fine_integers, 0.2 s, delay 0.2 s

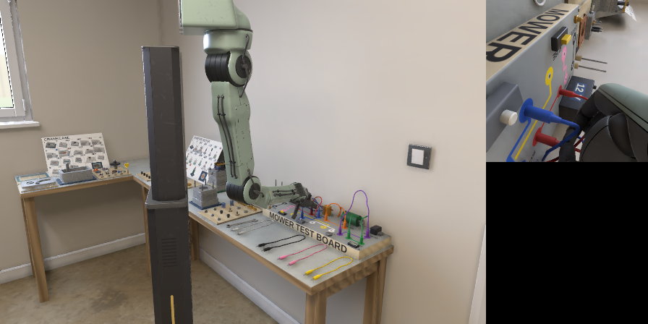R 536 417 75, 83 25 -49, -29 96 0, 0, tips 23 48 129, 25 62 130, 8 54 75, -13 52 67. Base. Camera -58 -1091 671, 16 96 -23, 99 -16 0
53589,41747,7527,-3065,20694,1795,0,2295,4773,12910,2527,6175,13038,842,5448,7533,-1346,5163,6693,0,0,0

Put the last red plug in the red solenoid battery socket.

53261,41640,7650,-3058,20687,1803,0,2231,4124,12788,2420,7102,13013,846,5174,8489,-1345,4951,7644,4,0,2
